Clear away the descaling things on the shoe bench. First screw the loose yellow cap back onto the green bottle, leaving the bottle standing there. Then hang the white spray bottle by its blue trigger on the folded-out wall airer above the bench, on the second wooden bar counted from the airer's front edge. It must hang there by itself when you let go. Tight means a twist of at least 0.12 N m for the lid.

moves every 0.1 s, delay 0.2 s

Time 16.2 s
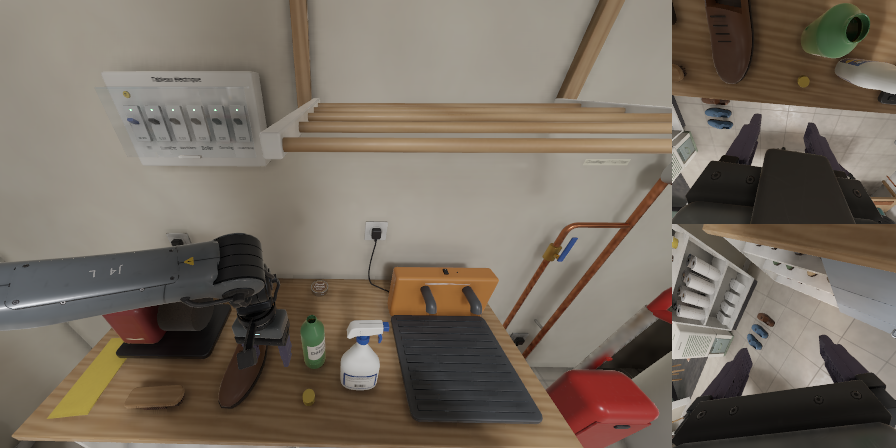C533 R501661248432571518560540569094e611640210 L466633317504600493599495490062e406541278 E510532

R467468532528503508500 L511518500502506501500e508512509
R480467544526510506500 L512518500502507500500e506517510
R492470553522515504500 L511518500502507500500e508515509
R507476559517519501500 L511518500502507501500
R520483562512523499500 L512518499502507501500
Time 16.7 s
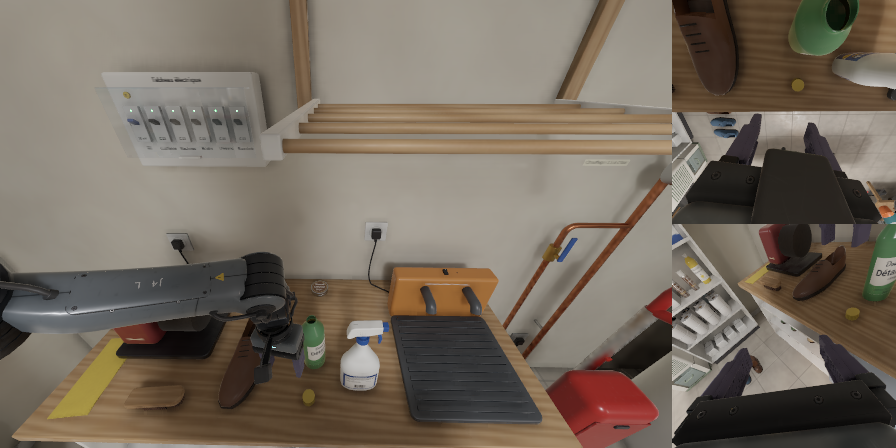C533 R486647264426547549560513579094e596654198 L471642317503600495598496480062e410547282 E510532

R531490560507525499500 L512518498502507501500
R537496555504525499500e492502511 L512518498502508501500
R540499547502523498500e516492532 L511519499501508500500
R540501540500520498500e525486540 L511521500501507500500
R530501529499515499500e522485535 L508525502502505500500e507521508
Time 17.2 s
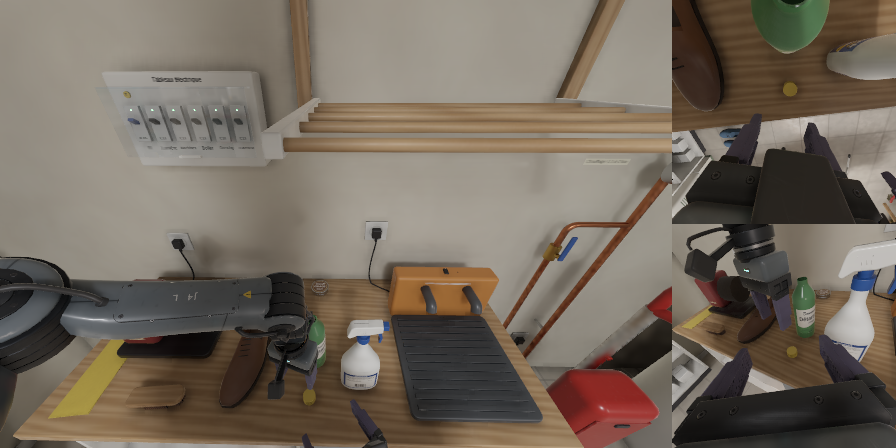C533 R500641295455539581588501548094e582660193 L478652316500600499594499466062e417551286 E510532

R520501518499510500500e517487526 L505529503501503500500e505526508
R511501509e511491515 L502529504e507521506
R504500503500502500500 L501526506
L500520505
L499514502
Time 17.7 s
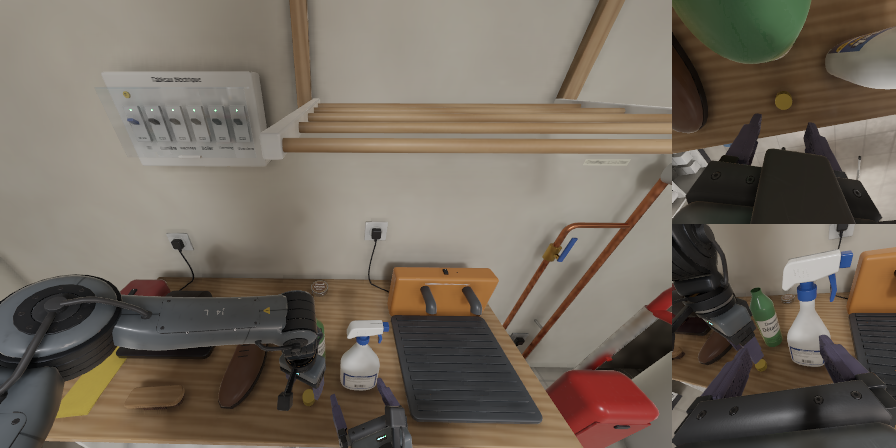C533 R511641306473540587595500530094e592654208 L481667318500600500591500460062e422562289 E510532

L500506501
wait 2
L500500500
hold
L500504501
L500510501
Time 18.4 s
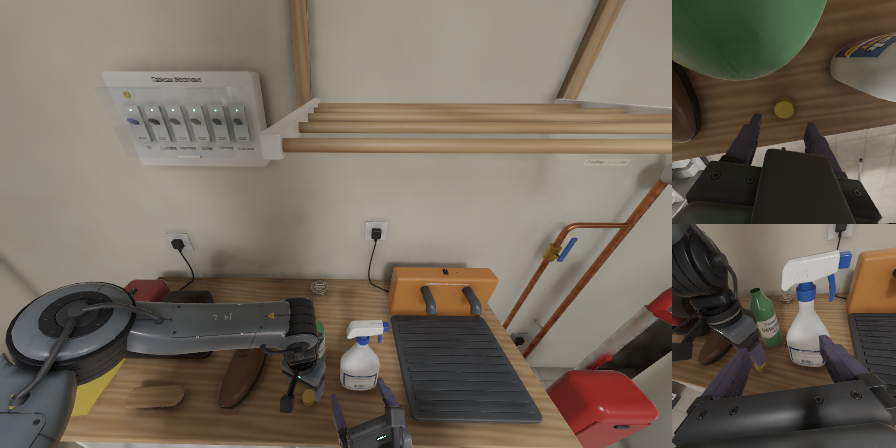C533 R511641306473540587596500530094e592654209 L481672319500600500591500460062e423566290 E510532

L501518501
L501524502
L501525502
L501523501501500500460
L500516500501500500460
